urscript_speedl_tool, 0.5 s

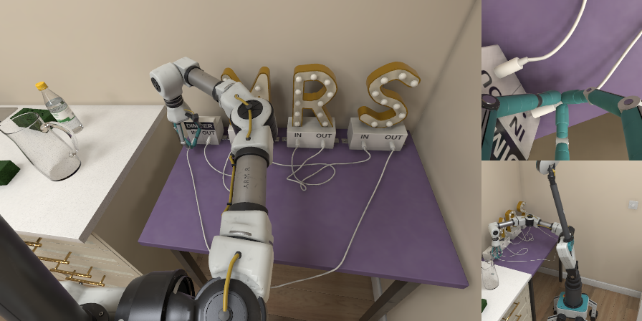R -278 651 724, 0 100 5, -91 2 -41, 2, tips 0 -7 198, 5 3 198, -8 5 199. Base. Camera 696, -9 72 69, 99 13 0

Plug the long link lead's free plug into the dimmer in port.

speedl(in_tool([-0.004, -0.003, -0.001, 0.01, 0.01, 0.00]), a=5)
rq_move(244)
set_thumb([0.000, 0.010, -0.005])
set_index([-0.010, -0.006, -0.006])
set_middle([0.011, -0.006, -0.006])
set_base([0.000, 0.000, 0.000])
